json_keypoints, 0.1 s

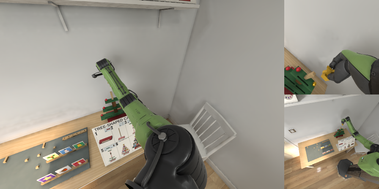R 641 -526 411, -12 -22 -97, 85 -53 2, 5, tips 14 37 124, 23 57 125, 6 56 125, -10 43 56. Base. Head -60 39. Camera 93 -74 822, 39 -68 -63, -87 -50 0
{"arm": {"points": [655.0, -499.9, 527.3, 630.6, -519.3, 410.7, 651.6, -532.3, 411.1], "thumb": [13.7, 36.6, 124.3], "index": [23.3, 57.1, 124.9], "middle": [5.6, 55.6, 125.2], "ring": [-9.9, 43.0, 55.8]}, "base": [0.0, 0.0, 0.000], "head": [-1.053, 0.677]}

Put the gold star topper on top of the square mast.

{"arm": {"points": [665.4, -483.8, 515.5, 645.0, -505.5, 398.8, 662.4, -515.2, 399.2], "thumb": [14.3, 55.8, 117.3], "index": [21.5, 48.7, 121.4], "middle": [5.2, 44.6, 119.9], "ring": [-9.9, 42.6, 56.1]}, "head": [-1.051, 0.677]}
